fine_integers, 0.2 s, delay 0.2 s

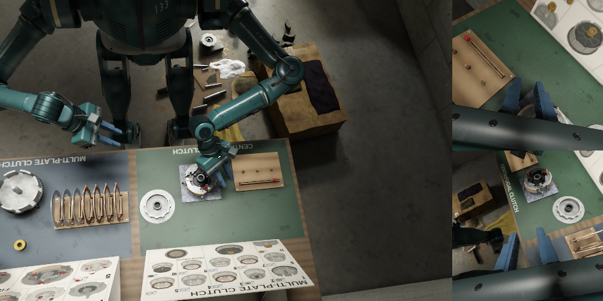R 419 -94 1025, 10 66 -75, 99 -14 1, 29. L 539 222 914, 54 37 -76, 57 -82 1, 22. Base. Camera 870 35 2036, -35 17 -92, 13 98 13
41942,-9381,102482,-19398,-16859,-7452,2871,53938,22235,91433,-26441,-8420,-9801,2176,0,0,0

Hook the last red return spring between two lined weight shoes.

41932,-9403,102482,-19407,-16862,-7450,2871,52784,30617,91435,-28204,-4545,-10567,2176,-3,-9,-1
